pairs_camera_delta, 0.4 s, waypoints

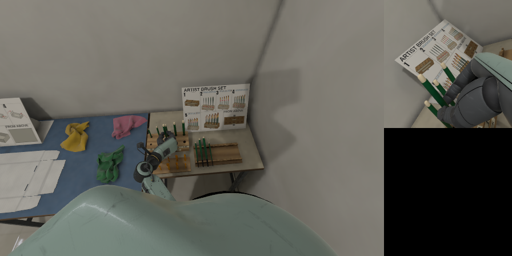R -143 31 876, -25 -47 84, 96 -21 17, 0, tips 19 44 149, 22 68 150, 8 54 76, -13 51 67. Base. Head 40 54. Camera 1677, 0 -58 -81

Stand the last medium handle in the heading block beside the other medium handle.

position x=+0 y=+5 z=+7 rotation rx=-0.8 ry=-0.1 rz=+0.6 grip=+1 thumb thumb_x=+1 thumb_y=+12 thumb_z=-4 index index_x=+1 index_y=-10 index_z=-3 middle middle_x=+0 middle_y=+0 middle_z=+0 ring ring_x=+0 ring_y=-1 ring_z=+1 | base forward=+0 left=+0 turn_left=-0.1 | head pan=-0.1 tilt=+0.0
